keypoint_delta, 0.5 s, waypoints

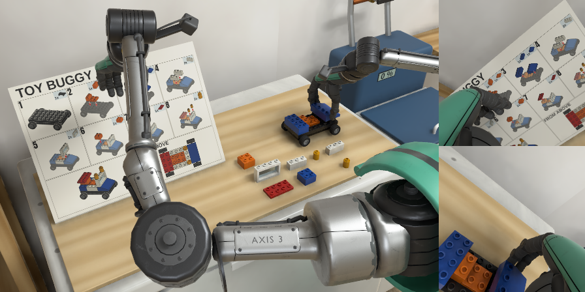R 253 682 1040, -1 100 0, -46 0 89, 57, tips 15 9 124, 23 81 125, 7 82 125, -10 43 56, -22 42 51. L -173 475 757, 0 100 0, 47 0 -88, 96, tips 15 12 123, 21 -106 124, 4 -106 125, -13 -107 122, -28 -104 102. Base. Camera 759, -2 61 79, 100 3 0

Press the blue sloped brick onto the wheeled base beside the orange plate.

R500507501489500512505499487t503538492i498480497m499481496r500500500l501499501 L500500500 B500500500
